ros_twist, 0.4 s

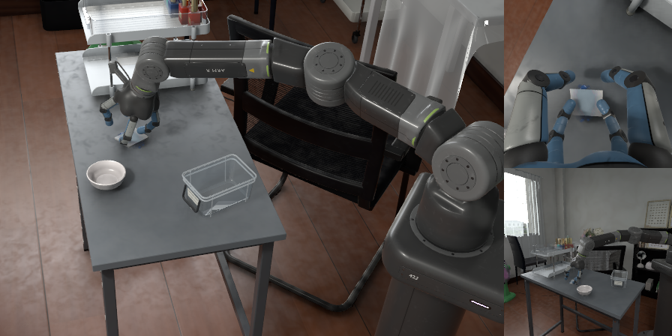R 21 -774 27, -10 -41 -91, -53 79 -30, 57, tips 0 -37 147, 37 0 147, -2 35 146, -40 -2 147. Camera 1128 57 1061, -70 -31 -64, -46 88 7

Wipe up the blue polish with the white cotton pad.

twist: {linear: {x: -0.018, y: 0.005, z: 0.001}, angular: {x: 0.02, y: -0.02, z: -0.01}}
gripper: {position: 0.061}
thumb: {thumb_x: 0.000, thumb_y: 0.000, thumb_z: 0.000}
index: {index_x: 0.000, index_y: 0.000, index_z: 0.000}
middle: {middle_x: 0.008, middle_y: 0.004, middle_z: 0.001}
ring: {ring_x: 0.004, ring_y: 0.004, ring_z: 0.002}
